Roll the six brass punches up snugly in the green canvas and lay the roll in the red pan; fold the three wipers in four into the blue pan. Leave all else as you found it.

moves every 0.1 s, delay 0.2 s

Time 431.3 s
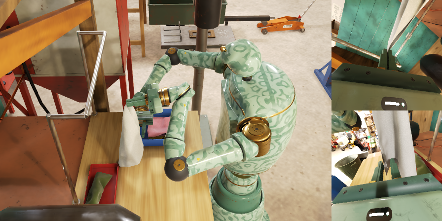C541 R470754505498510401400500502019e511722614 L462699496401514492512529405002e509722435

R501499500500500500495
hold
R501500500500500500493
R500500500
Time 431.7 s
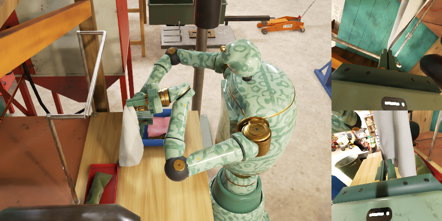C541 R470754505498510401400500502006e511722614 L462699496401514492512529405002e509722435

hold
hold
R501499500
hold
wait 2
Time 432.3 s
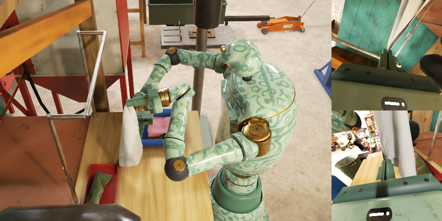C541 R470754505498510401400500502002e511722614 L462699496401514492512529405002e509722435

hold
hold
hold
R501498501501507500500 L502499498501499499500
R502497502503515500500 L503499497502499498500
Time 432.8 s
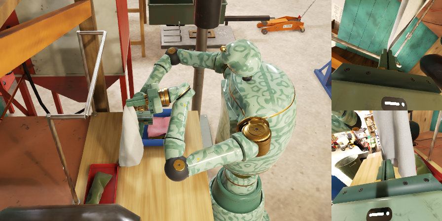C541 R470754505498510401400500502002e511722614 L462699496401514492512529405002e509722435

R504496503504517501500 L505498497502498498500
R504496503504516501500 L505498497502498498500
R504496503504515501500 L504499496502498497500e499495501
R504496503504515501500 L503499495503497497500e500490499
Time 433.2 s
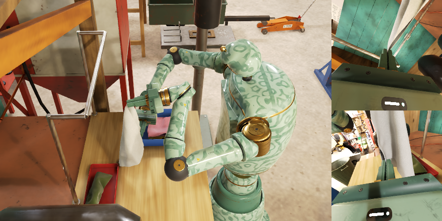C541 R471753506475515404403499525002e516728622 L464699495402517490515532406002e509723436

R503495503504514502500 L504499495503497497500e500490498
R503494504505513502500 L505499496503497497500e500489497
R503495504505512502500 L505499496503497497500e501485496
R503495503505512502500 L505499495504497497500e503481494
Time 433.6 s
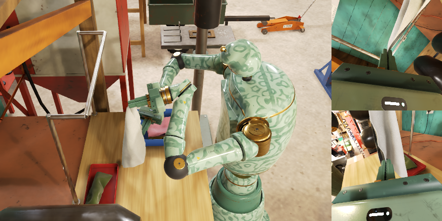C541 R473751507458520412409495542002e520739624 L465699493403522487520535408002e509719435

R504494503505511502500 L505499495504497497500e504479492
R505493504505509503500 L505499494504497496500e505478492
R504494504505508502500 L505500495504497496500e506477492
R504495503506507502500e497501493 L506500495504496496500
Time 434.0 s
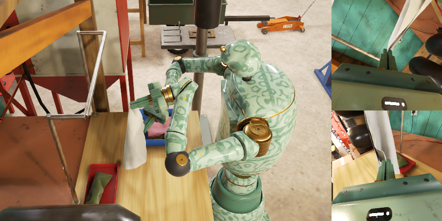C541 R475749509443525422418489556002e520743623 L467698491405527485525539411002e511710432

R505494503506505502500 L506499494504496496500
R505494504506504501500 L506499494504497495500e508478494
R505494504507503501500 L506500494505497495500e508478493
R505494504507502502500 L507499494505496495500e509480494
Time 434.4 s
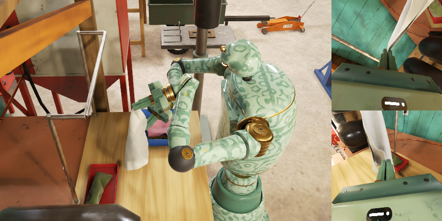C541 R477746511435531430424481562002e519742621 L469698488408534481533543416002e514700429

R506493504508502501500 L508499493505495495500e510479493
R506492505509502501500 L508500493506495495500e512478493
R507492505509501501500 L508501493507495494500e514477492
R507491505509501501500 L509501492507495494500e515478492
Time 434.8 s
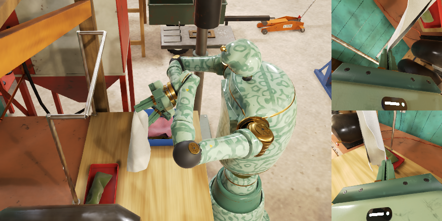C541 R479744513433536436426473562002e516736619 L472698485412542479541546421002e518691426

R508491506510501501500 L510501492507495494500e514482493
R508492506511501501500 L510502492507494493500e512486494
R507492506511500501500 L510503492507494493500e511489493
R508491505511500501500 L511504492508494493500
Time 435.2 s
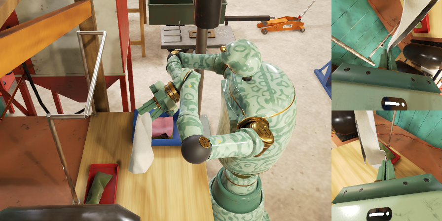C541 R482740515431544443428463559002e513727618 L476699482417552477551550430002e524683423

R509490505511500501500 L511505492508494493500
R509491505512499500500 L511505492508493492500
R508492505512499499500 L511506493508493492500
R508491505512499499500 L511507493508493492500
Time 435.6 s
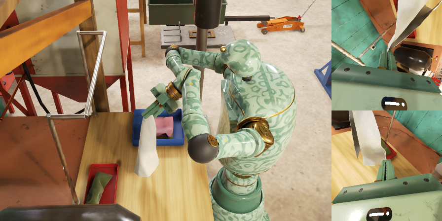C541 R486736518431554452428452550002e511717615 L481702478427565477564551443002e528680420

R508491504512498499500 L512509492508494492500
R508492504512498498500 L512509493509494493500
R508493504512498497500 L511509493508493493500
R509493504512497497500 L511510494508493492500
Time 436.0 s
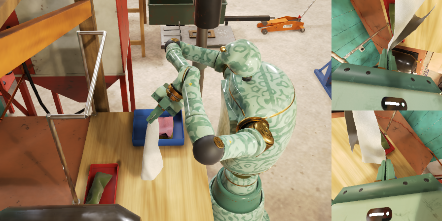C541 R489733520433562459426446540002e511705612 L485705475436574478574550454002e532680416

R509493504512497496500 L511511494508494492500
R508494503512497496500 L512512495508494493500
R508494502511497495500 L512513495508493493500
R508495502511498494500 L511512495508494493500
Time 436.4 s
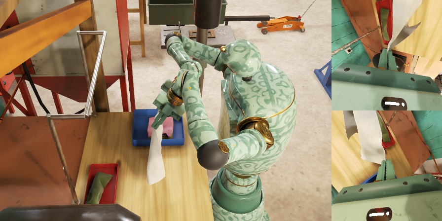C541 R493730521438572469422444527002e512695609 L490710472447583482583546468002e535681412

R507495502511498494500 L510512496507494493500
R507495501510498494500 L510512496507494493500
R507495501509498493500 L509512497507495494500
R507496501509498492500 L509511498507495494500
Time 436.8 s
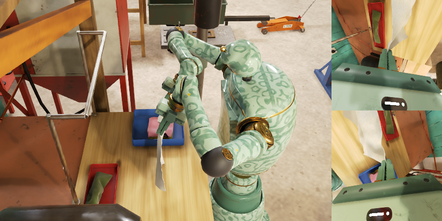C541 R496728522446582480416448515002e513687604 L494716470458590488590539481002e537684408

R506496501509498492500 L509510498506495494500
R506496500508498491500 L509510498506495495500
R505497500508499491500 L507510498505496495500
R504497500507499491500 L506508498505497495500
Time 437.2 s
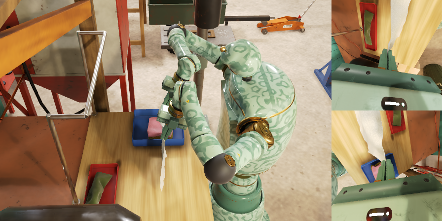C541 R499726522459591491409459505002e514682599 L498722469468595495595532493002e539687405

R504497500506499490500 L506507499504497496500
R504498500505500490500 L506506500503497497500
R503498500503500494500 L503504500502498498500
R501499500 L501501500
